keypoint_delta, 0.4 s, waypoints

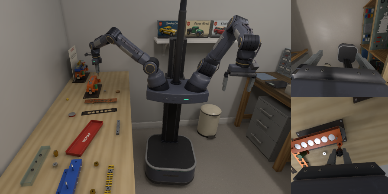R -421 545 1511, 0 100 0, 7 0 100, 20. L 455 376 803, 0 100 0, -100 0 7, 110. Base. Camera 697, 0 47 88, 100 -1 0

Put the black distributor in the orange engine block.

R501535501499500508498500492
